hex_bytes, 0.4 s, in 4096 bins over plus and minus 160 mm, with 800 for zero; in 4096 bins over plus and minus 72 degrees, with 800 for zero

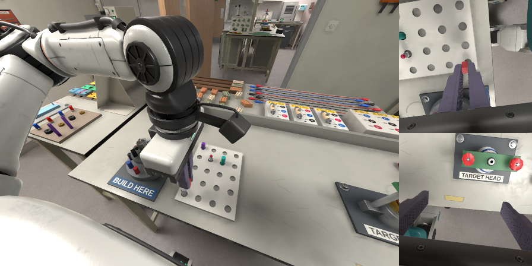R 399 178 48, 0 100 0, 93 0 -36, 128. L -32 294 154, 1 100 0, -32 0 -95, 10. Base. Head 21 43. Camera 381, 0 68 73, 100 0 0

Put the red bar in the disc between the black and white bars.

80080080080080080000040876F5E7800800800FFF800800800800800
